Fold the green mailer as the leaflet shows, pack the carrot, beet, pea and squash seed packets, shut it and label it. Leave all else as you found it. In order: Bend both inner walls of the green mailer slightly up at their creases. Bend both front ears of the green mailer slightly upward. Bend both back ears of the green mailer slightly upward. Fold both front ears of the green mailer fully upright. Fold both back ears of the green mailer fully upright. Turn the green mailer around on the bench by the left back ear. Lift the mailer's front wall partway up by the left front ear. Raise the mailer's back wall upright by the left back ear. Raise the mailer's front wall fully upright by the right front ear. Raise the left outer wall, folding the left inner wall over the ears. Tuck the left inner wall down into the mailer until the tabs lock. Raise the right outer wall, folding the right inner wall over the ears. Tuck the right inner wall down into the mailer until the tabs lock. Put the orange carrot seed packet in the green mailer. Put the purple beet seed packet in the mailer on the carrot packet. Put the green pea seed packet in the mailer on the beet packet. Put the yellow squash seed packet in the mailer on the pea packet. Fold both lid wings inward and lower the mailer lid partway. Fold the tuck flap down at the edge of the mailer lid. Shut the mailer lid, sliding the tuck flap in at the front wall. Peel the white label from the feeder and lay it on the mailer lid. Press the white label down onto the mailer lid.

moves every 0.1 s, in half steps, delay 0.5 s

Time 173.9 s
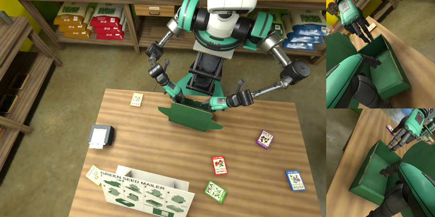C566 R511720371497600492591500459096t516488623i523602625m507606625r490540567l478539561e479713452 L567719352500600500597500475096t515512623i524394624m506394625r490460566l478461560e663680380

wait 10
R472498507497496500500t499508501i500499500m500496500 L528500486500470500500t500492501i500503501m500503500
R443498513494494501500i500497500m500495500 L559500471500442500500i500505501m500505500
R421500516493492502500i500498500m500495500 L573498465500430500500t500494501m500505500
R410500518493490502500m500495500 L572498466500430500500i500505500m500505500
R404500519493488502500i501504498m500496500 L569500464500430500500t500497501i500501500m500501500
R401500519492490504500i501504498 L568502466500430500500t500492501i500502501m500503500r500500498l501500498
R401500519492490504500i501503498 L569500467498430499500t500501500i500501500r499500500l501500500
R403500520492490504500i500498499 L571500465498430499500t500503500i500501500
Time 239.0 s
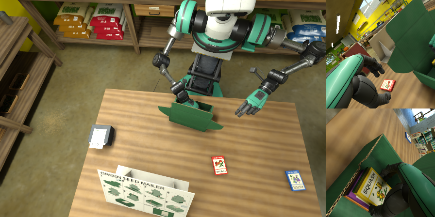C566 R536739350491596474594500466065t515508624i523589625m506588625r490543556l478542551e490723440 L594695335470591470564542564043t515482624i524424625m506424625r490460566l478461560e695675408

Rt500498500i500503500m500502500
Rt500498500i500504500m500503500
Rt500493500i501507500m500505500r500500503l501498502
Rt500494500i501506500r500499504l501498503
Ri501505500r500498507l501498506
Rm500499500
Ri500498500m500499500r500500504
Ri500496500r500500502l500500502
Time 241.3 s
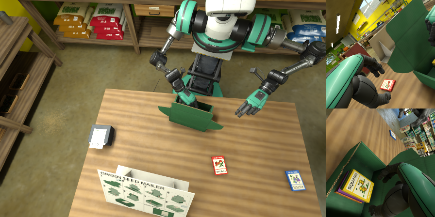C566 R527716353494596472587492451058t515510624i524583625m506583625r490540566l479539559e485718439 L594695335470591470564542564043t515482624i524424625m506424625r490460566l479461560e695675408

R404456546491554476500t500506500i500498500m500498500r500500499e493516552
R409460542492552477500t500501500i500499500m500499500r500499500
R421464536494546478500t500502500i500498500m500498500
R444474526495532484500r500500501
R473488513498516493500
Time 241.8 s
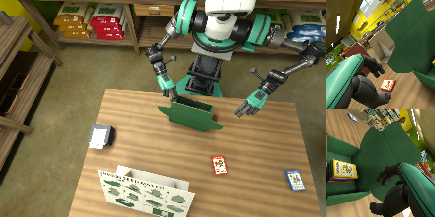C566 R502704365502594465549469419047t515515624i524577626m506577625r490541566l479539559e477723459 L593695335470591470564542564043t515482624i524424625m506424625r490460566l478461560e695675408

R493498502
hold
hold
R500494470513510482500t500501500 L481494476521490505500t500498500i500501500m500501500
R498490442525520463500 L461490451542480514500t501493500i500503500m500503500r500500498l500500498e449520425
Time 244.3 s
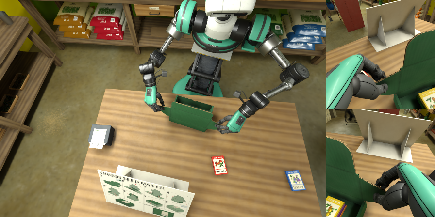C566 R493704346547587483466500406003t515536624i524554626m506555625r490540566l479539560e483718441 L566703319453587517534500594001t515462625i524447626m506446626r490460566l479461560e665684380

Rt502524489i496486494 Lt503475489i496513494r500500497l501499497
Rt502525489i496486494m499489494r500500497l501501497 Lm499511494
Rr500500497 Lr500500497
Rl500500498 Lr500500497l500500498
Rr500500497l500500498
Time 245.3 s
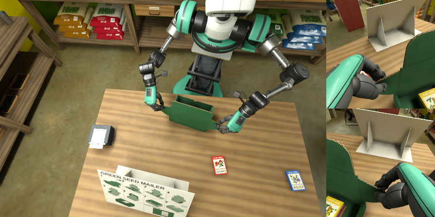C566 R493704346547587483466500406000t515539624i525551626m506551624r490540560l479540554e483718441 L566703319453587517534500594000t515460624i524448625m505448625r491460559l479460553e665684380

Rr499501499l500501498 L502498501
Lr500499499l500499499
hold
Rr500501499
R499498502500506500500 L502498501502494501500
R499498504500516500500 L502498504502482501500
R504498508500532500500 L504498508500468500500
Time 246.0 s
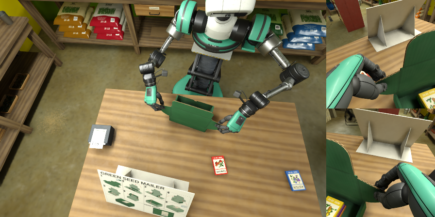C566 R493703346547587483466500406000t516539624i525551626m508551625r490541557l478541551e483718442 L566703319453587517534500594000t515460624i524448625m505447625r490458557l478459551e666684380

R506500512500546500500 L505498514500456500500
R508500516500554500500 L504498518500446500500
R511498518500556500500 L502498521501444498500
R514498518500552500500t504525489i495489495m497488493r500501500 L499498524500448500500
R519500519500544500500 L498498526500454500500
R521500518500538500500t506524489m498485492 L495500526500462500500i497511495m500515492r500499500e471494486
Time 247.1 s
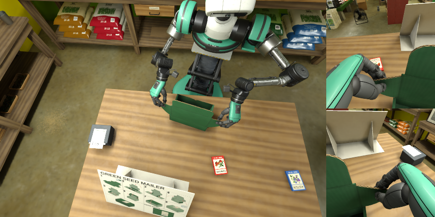C566 R496703350529586459419500441000t512539624i522549625m505554626r490543556l478542551e487723443 L567703324451587487475500597000t512460624i524450625m505445626r490458556l478458551e664684379

R524498498502520487500i497484493m503491495e422424494 L486500512512476507500
R514500501504520488500t501525489m501494497e389392505 L485498514511480508500
R502506507506516489500m500497499e425418507 L486500512510486507500
R505502504503506492500 Lt511478490m495519489
Rt498527488i490482492
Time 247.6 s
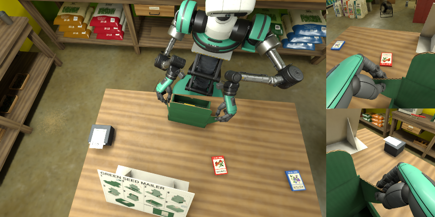C566 R500703354519586453405504470000t514539624i523552626m502550624r490543556l478542551e493723438 L566703329455586475446496584000t512459624i525451624m507444626r490457556l478458551e655683375

hold
Lt514478490i496508496m499519489
hold
R503500500 Lt516477490
hold
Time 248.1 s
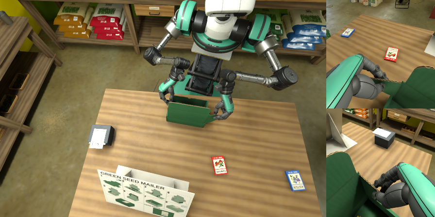C566 R503704354518586451402513487000t519538624i528552626m505548623r490543556l478542551e477707438 L564703331455586474434487574000t510458623i525452624m507443627r490457556l478458551e649684374

hold
R513500500499512484500t499522491i493484493m501497499e490476497 L488502506510486513500t517480492i499506498m501515492
R522502501497526468500t498520492i494485493m501498499e481460496 L482502514520472527500t516482493i499505498
R523504502491530458500t499518493i497486494m501498499e485478504 L480504517521470538500t514484494m500514492
R526508505483526455500t499517493i502487495e498516513 L482508521517472545500t511486494
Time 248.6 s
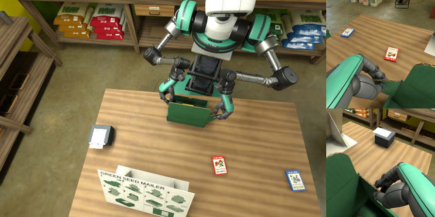C566 R503703354518586452402513486000t518538624i526552626m505549624r490543556l478542551e477707438 L564703331455586475434487574000t509459623i523452624m505444626r490457556l478458551e649684374

R528508506475520457500t498515494e504540525 L483510522511476548500t509486495
R528510509470518460500t497515494e504550535 L484512525504482548500m496512494
R528512509465512469500i496488495 L485514526495486544500t505484495
R527514510467508478500i496489496 L488516526491492538500i498508497m497513495
R522516517471502489500t498519494 L491518528489498529500i498507497m499513495
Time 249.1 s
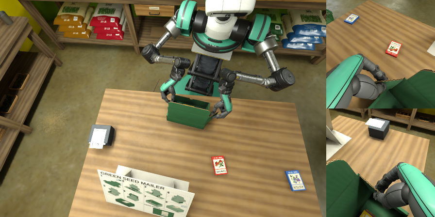C566 R506704354526578444406533503000t517538624i524553626m507553625r490543556l478542551e474703439 L561703334443578474426466559000t515460624i524448626m509445625r490457556l478458551e648688374

R521518523477496498500i497490496 L497522530487502518500i498507498m500513495
R518524526479494502500t500520494 L501528536486506512500t504477493e525540526
R520530527480494503500 L504534535486506509500e525552531
R519534529482494507500t502520494 L505538534484506505500t503478493e522550534
R515536526488492513500e493518552 L506542532484508498500e521544533
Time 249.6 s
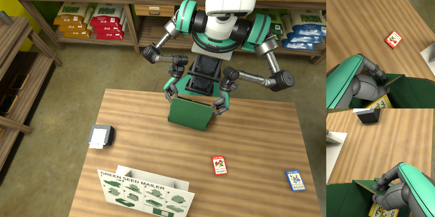C566 R511706356532556424417556506008t516532625i525553626m508558627r490543556l478542551e474712447 L560705338426555461433444549009t517469626i524447626m506443625r490457556l478458551e655695378

R511536526492490521500m498488495 L509544529483508490500e516540532
R508540523493492527500 L509548524482508484500e513538530
R504538518494492528500t505517495i497488496 L509544519481508481500e510534527
R505534514497494525500 L508540513483506482500e508532526
R504520505499494514500 L502528507e505520516
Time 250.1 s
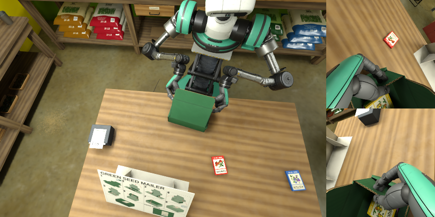C566 R513712363530543415415553497008t513533625i525554627m508559628r490543556l478542551e471718460 L562710345423542453437448558009t517469626i524447627m508442627r490457556l478458551e661705384

R503510500t506516494i495487495m499493496 L498516503498504496500e502508507
hold
hold
Rt507516495i497488495m499493497 Lt502487496i498506498m498508496
L494506501507504498500t501496499i499502499m499503499e492514507
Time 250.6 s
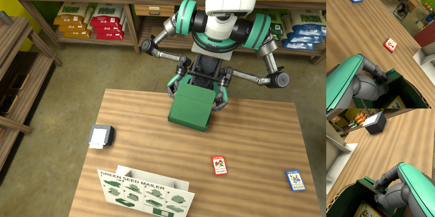C566 R514721369523543413406531491004t513536625i526553627m507555627r490543556l478542551e470719469 L565719350427543447433469568004t517465625i524447627m508444626r490457556l478458551e664714391

L493502502520502493500t500501500i500499500m500499500
L495500504535500486500t500501500i500499500m501498500
L497490508546500482500t500502500i500498500m501498500
R504500498 L501484516554502480500t500502500i500498500m500497500
L505478521556508484500t500505500i500494499m500495500r500501501l500501501e453488473
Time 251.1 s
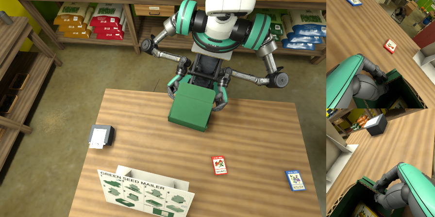C566 R514722370523544413405529490003t514536624i525553626m507554626r490543556l478542551e469719470 L565720350427544447433471568004t517465625i524446627m507445626r490457556l478458551e663715392

L511476523556512492500t499509499i500487498m499490499r500500503e487460468
L519476519552516507500t498508499i500484498r500502506l500501504e534446478
L529478511548518523500t498504500i498490498r500501504l501503505e573450502
L546482499544520538500t499501500i499499500r500502506l501502506e605464536
L561486485543522547500i499504500r500501505e616478561
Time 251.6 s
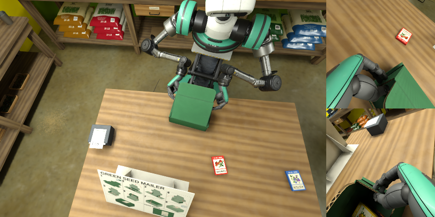C566 R514722370523544413405529490002t516537624i525553626m507554626r490543556l478542551e469719470 L566719353435568466428458555011t517467625i525442627m508441626r490457556l478458551e654716388

L573488469538520553500t500499500i500504501r500502503l500499503
R500502500500500500500 L573488459529520549500t500503500i500499500m500497500r500500502l500500502
L549486461501530528500t500509500i500492500m500491500
L519488474472542507500t500514500i500487500m500486500
L501490481456548495500t500514500i500486500m500486500
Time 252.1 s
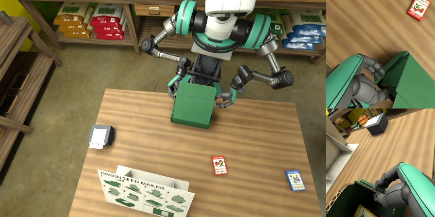C566 R514722369524544413405529489001t516537624i525552626m507554626r490543556l478542551e469719470 L573713357421562505445427541030t515475625i523429625m507432625r490459563l479461557e664706387

L499492484453550490500
R501500498 L502492484453550490500
L501490486453550493500
L501490486453550493500
Rm499492496 L501490486454550491500
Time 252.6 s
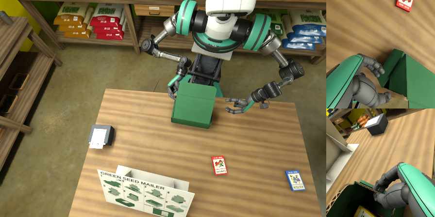C566 R514722370523544413405529489001t516537624i525552626m507554626r490543556l478542551e469719470 L585710350415541532478416549048t515485625i523421625m507421625r490460566l479461559e680703398

L500492487454548491500
L501492488453548493500
L501492488453550493500
L501490488453550493500
L502492491455552494500
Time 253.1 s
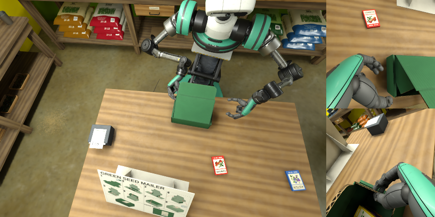C566 R514722369523544413405529489001t516537624i525551626m507554626r490543556l478542551e470719470 L587708346440567544507449586061t515491625i523415625m507415625r490460566l479461559e677702394

L503494490456552495500t500503500i500497500m500497500
L504496491458554496500t500509500i500492500m500491500
L504498491460554497500t500514500i500487500m500486500
L506500492464556498500t500517498i500488500m499483500
L506502492467558501500t500513498i500491500m499487500
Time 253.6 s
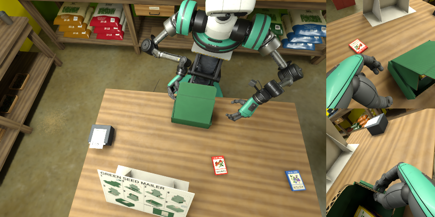C566 R514722369523544413405529489000t516537624i525551626m507554626r490543556l478542551e470719470 L587707343462586535542482589061t515491625i523415625m507415625r490460566l479461559e676702393

L507506490475562504500i500494499
L509512492484564505500i500495499m500497500
L510518493501564508500
L512524494518562509500
L511528496530558510500
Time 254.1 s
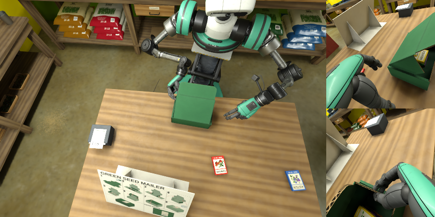C566 R514722369523544413405529489000t516537624i525551626m507554626r490543556l478542551e470719470 L589707340478596517580508559092t515507624i524401625m506399625r490460566l479461559e676702393

L510528497534552508500
L506518499522534504500
hold
hold
Ri497491497
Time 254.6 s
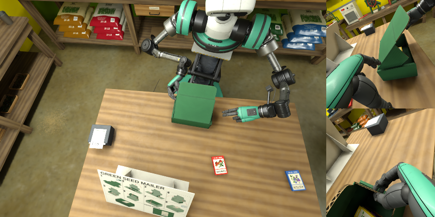C566 R514722369523544413405529489000t516537624i525551626m507554626r490543556l478542551e470719470 L593711339483593531598518502096t515512623i524394624m506394625r490460566l479461559e663705386

hold
hold
hold
L500502497
hold
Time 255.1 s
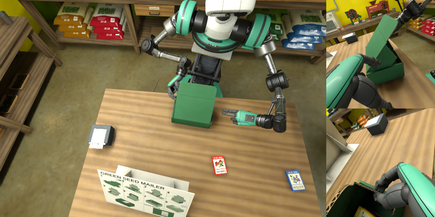C566 R514722369523544413405529489000t516537624i524551626m507554626r490543556l478542551e470719470 L594714339486589543597520489096t515512623i524394624m506394625r490460566l479461559e657705383

hold
hold
Lt505497501i500497499
Lt532478502i501488494m500491499r500501505l500500501
Lt556447490i502478488m500478494r498491534l500500514
Lt554420470i503468476m499464485r493449554l492477541
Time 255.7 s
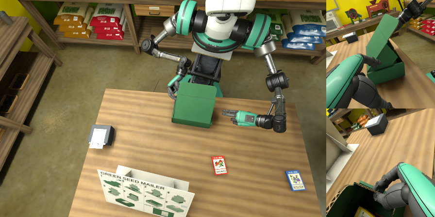C566 R514722369523544413405529489000t516537624i524551626m507554626r490543556l478542551e470719470 L593714339486589543597520490096t515512623i524394624m506394625r490460566l479461559e657705382

Lt519410454i502474480m498468483r492405533l481434537
Lt487430459i501484485m498476484r494404498l481422514
Lt477460476m499488490l487441490
Lt486485490m500494494l497473483
Lt493495497i500498498r500495494l500490491
L490498510506496499500i501495494l500495495
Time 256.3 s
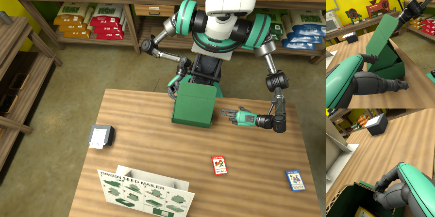C566 R514722369523544413405529489000t516537624i524551626m507554626r490543556l478542551e470719470 L593714339486589543597520490078t570467616i525375614m506372620r489452601l479461576e657705382

L474496525515490496500t498499500m500499499l500497497
L455492541528484493500
L441490553536480492500
L433494557534480491500
L432500552528484493500i500497496
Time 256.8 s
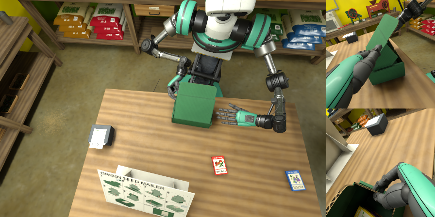C566 R514722369523544413405529489000t516537624i524551626m507554626r490543556l478542551e470719470 L593714339486589543597520490027t558397574i526361603m504347603r482356599l460380588e657705382

L431508543518490496500
L432514534
Rt503515495i497492497 L450518527e486512502
L476518522499500502500e504508505
L495514514
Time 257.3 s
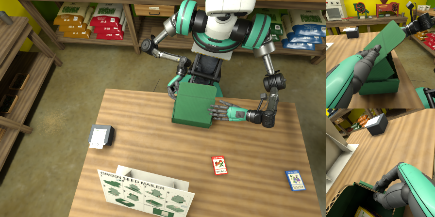C566 R514722369523544413405529489000t516537624i524551626m507554626r490543556l478542551e470719470 L581712350484578560599514508028t556396574i527360601m504346602r482355597l460377585e656709384

hold
hold
Li500498496
L502500501498500499500i500497496
Li500497495
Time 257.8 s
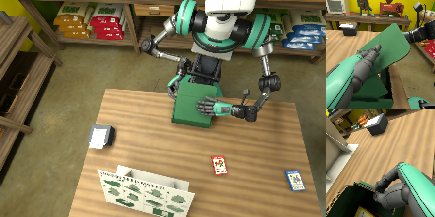C566 R514722369523544413405529489000t516537624i524551626m507554626r490543556l478542551e470719470 L567715359483574566599511513028t556396574i526359601m504346602r482355597l460377585e652713385

Ri499493497
R498500496501488498500t502508498i499496499m499496498 Li501498495
R497500488501468498500t499500500i499500500m500499500 Li501498495
R496496489510466497500t500499500i499501500m500501500 Li500499497
R498494496525482496500t500499500i499501500m500502500 Li500500501
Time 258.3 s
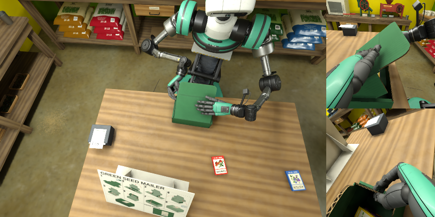C566 R514722369523544413405529489000t515537624i523551626m507554626r490543556l478542551e470719470 L567716360483574565598512513029t556396574i526358599m504346602r482355597l460377585e653714386

R503488502541496495500t501499500i500502500m500503500 L500500500
R504482511552502494500i500502500m500503500e509486427 Lm500501501
R504476518556500489500t501493499i500512499m500508500r500498503l500499503
R502472524552494484500t500490499i500517498m500511499r500499503e506476442
R497474528546488475500t500492500i500514499r500498507l501498506e489464472
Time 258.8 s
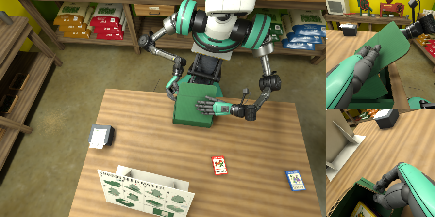C566 R514722368538548421408531475005t515534625i523553626m507555626r490543556l478542551e465714474 L567716360483574565598512513030t556396574i527356594m504346601r482355597l460377585e653714386

R487476528536484462500t499497500i500505500r500500504l500499504e470454510
R468480523524482451500m499502500r500499503l500500503e465462547 Lm499501502
R447484518514482444500t500501500r500500502l500500502e473480567
R429484512508484439500r500500502 L499504504497500500500m499502502
R416486505504484438500r500500502 L501512508489500502500m500501500
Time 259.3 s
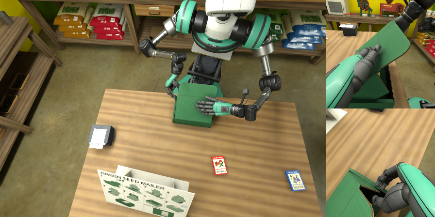C566 R515717374549573453415551490027t515526624i523569625m507566625r490542560l478540554e466708458 L567716360483574565598512513030t556396574i527356596m505346601r482355597l460377585e653714386

R427488498495476459500t500495500i500505500m500505500r500500502l501500501 L502520511480502503500
R456488492482464494500t500489500i500511500m500511500 L503526512476502502500m500502503
R482488491470454520500t500484500i500516500m500516500r500499501 L503530512473500503500
R490488493466452529500t500487500i500513500m500513500r500499501l500499501 L505532514472500504500i499501501m500503504
R490490493466452529500 L502524511478500503500m499502502
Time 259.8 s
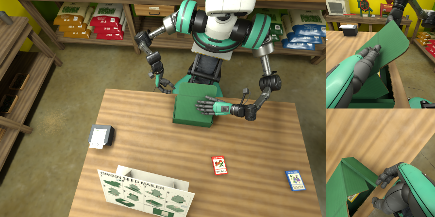C566 R504712379583549472447584489027t515526624i523568626m506568625r490541564l478540558e460703469 L567717360482575564598513513030t556396574i527356596m504346601r482355597l460377585e653714386

R490488493464450528500 L501512506i499502502
R490490493464450528500 Lm500503503
R490488493465452531500t500499500 Li499503503m500504504
R489488494465452531500
R491488496466452529500 Lm500504504
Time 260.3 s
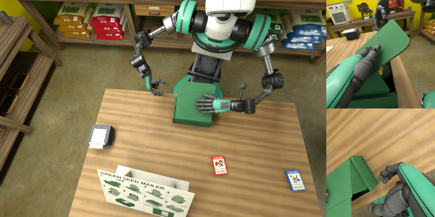C566 R495709378588548495455577455059t515510625i523584626m506584625r490540566l479539559e460703470 L567724362479587545598519509031t556396574i527355595m505345601r482355597l460377585e659716391

R491488496464452528500 Li500502503
R492488497464450528500 Li500503503m500504504
R492488497465450527500 Li500502503m500504505
R492488497465450527500 Li500502502
R491488498465450527500 Li500501501
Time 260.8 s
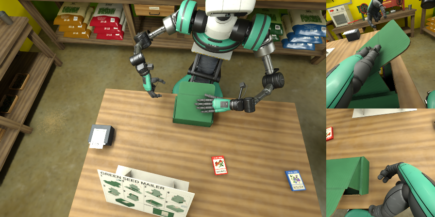C566 R491707376570571511468545416062t515508625i523585626m506585625r490540566l478539560e460702468 L567725362478588542598520509029t556396574i526357596m504347601r482355597l460377585e661717392

R492488501465450527500 Lm499502503
R492486501465450524500t500494500i500506500m500506500
R490484500463448523500t500488500i500512500m500512500
R490484500465448521500t500484499i500513500m500517500
R489482502467446518500t500485498i500514499m500516500 Lm500501501
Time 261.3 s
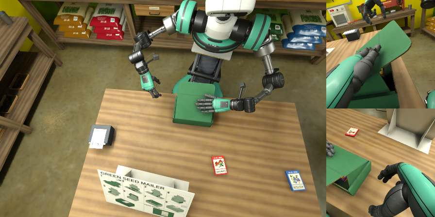C566 R488705375543589511504510401063t515508625i523585626m506585625r490540566l478539560e460702467 L567725362478588542598520509028t556396574i526358598m504348603r482355597l460377585e661717392

R488478503469444512500i500509498m500510500 Li501500500
R486472505471442506500 Lm500501500
R486466505475440497500 Lm500501501
R486458505481438489500
R491464506488450489500 Lm499502502
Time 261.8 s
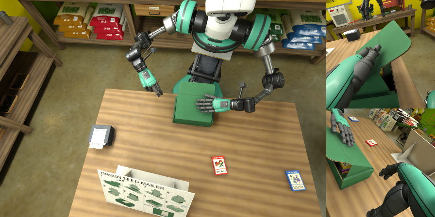C566 R485701375521598495549485414089t515495624i523598626m506600625r490540566l478539560e460702468 L567725362478588542598520509028t556396574i526358598m504347603r482355597l460377585e661717392

R496482502495474494500 Li500499500
R499496502 Lm499502501
hold
Li500499499
Li500499498
